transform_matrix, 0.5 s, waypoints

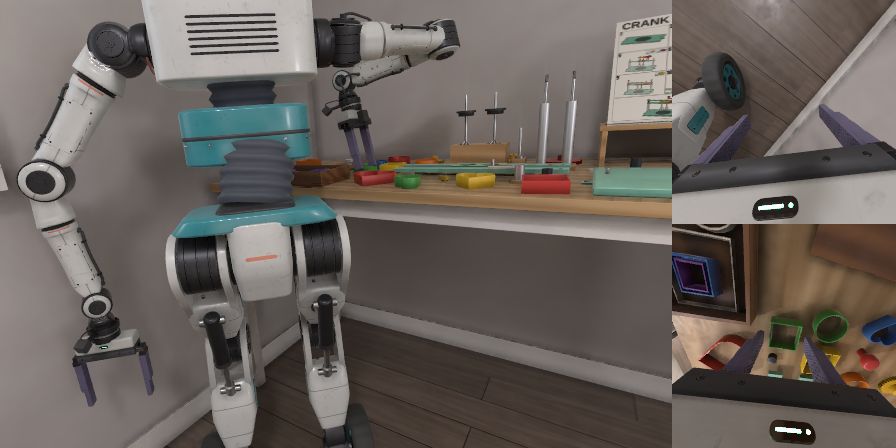R 280 -342 858, -16 -16 -97, 71 -71 0, 73. L 41 401 361, 0 0 -100, 0 100 0, 128. Base. Camera -868 -26 988, 95 -17 -26, -20 -98 -7
right matrix: 0.687 0.708 -0.165 0.280 0.690 -0.706 -0.161 -0.342 -0.230 -0.003 -0.973 0.858; gripper: 0.073
left matrix: -1.000 -0.001 0.000 0.041 -0.001 1.000 0.000 0.401 0.000 0.000 -1.000 0.361; gripper: 0.128
base: 0.000 0.000 0.000

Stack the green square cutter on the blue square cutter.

right matrix: 0.687 0.708 -0.163 0.280 0.690 -0.706 -0.159 -0.342 -0.228 -0.003 -0.974 0.849
left matrix: -1.000 -0.001 0.000 0.040 -0.001 1.000 0.000 0.401 0.000 0.000 -1.000 0.361
